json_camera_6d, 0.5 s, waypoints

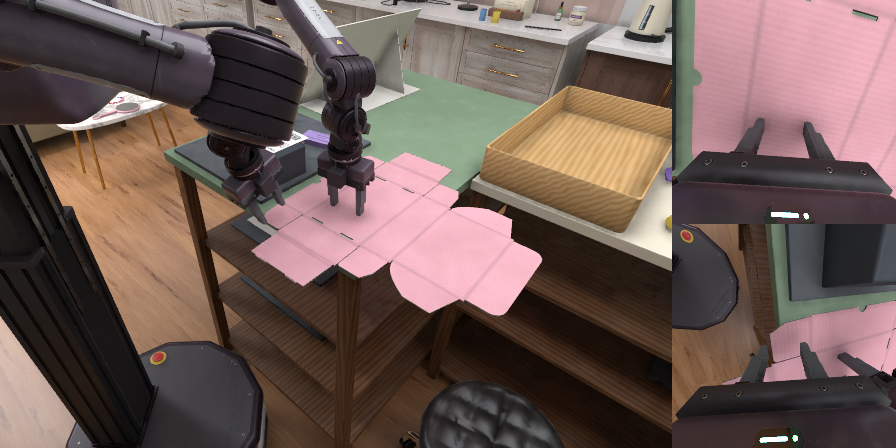R -136 -31 870, 22 59 78, 62 -70 35, 45. L 24 -43 920, 4 73 68, 84 34 -42, 55. Base. Camera 544, 1 -79 -61
{"right": {"position": [-0.136, -0.031, 0.870], "rotation": [-0.754, -0.408, 0.515, 0.621, -0.699, 0.354], "gripper": 0.045}, "left": {"position": [0.024, -0.043, 0.920], "rotation": [0.541, -0.590, 0.600, 0.840, 0.341, -0.422], "gripper": 0.055}, "base": [0.000, 0.000, 0.000]}

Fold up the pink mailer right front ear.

{"right": {"position": [-0.132, -0.015, 0.887], "rotation": [-0.753, -0.408, 0.516, 0.621, -0.699, 0.355], "gripper": 0.045}, "left": {"position": [0.023, -0.040, 0.922], "rotation": [0.540, -0.587, 0.603, 0.840, 0.340, -0.422], "gripper": 0.055}, "base": [0.000, 0.000, 0.000]}
